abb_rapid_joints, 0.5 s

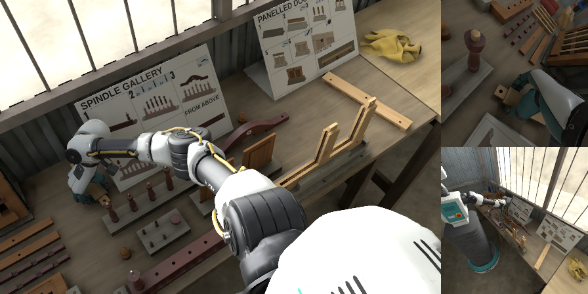R joints 4 57 58 81 -62 -58, 318 -633 20, -19 -8 -98, 90 38 -21, 36, tips 15 20 124, 24 70 125, 7 70 125, -10 40 60, -21 40 55. Torso joints 426. Base. Camera 144 15 1051, -18 -55 -82, -95 32 0
MoveAbsJ [3.9,57.3,57.7,81.1,-61.7,-58.0], vmax, fine, tool0;
g_MoveTo 35.6;
Set_thumb [14.9,19.5,124.0];
Set_index [23.9,69.9,124.9];
Set_middle [6.6,70.3,125.1];
Set_ring [-9.9,40.1,60.3];
Set_little [-21.0,39.7,54.6];
Set_torso [426.4];
Set_base [0.0,0.0,0.0];

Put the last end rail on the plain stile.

MoveAbsJ [-4.1,64.2,73.5,77.6,-59.4,-45.6], vmax, fine, tool0;
g_MoveTo 20.8;
Set_thumb [16.7,42.2,118.5];
Set_index [22.6,58.3,122.1];
Set_middle [6.1,58.6,121.3];
Set_ring [-9.8,41.4,56.7];
Set_little [-21.2,40.7,52.2];
